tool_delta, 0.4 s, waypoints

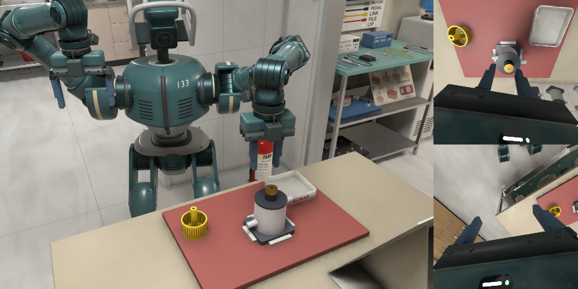R -323 339 826, 0 100 0, 100 0 9, 110. L 105 440 700, 0 100 0, 97 0 23, 42. Base. Camera 642, 0 49 87, 100 1 0

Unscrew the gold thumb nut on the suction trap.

R500500500 L480515532500500497500 B500500500
